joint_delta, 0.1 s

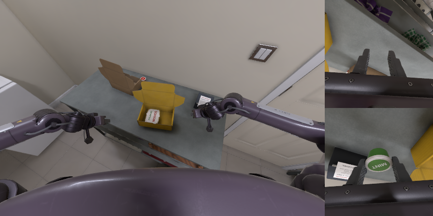R joints 56 65 -79 116 -50 -36 115, 487 -225 121, 47 7 -88, -15 99 0, 50. L joints 66 90 -95 122 -35 -23 116, 436 340 130, 48 -8 -87, -8 99 -13, 36. Torso joints 857. Base. Head -1 55. Camera 126 -1 708, 57 -1 -82, -1 -100 0

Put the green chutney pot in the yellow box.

R507372512476372405697498 L500500500499500500500500 B500500500 E500500
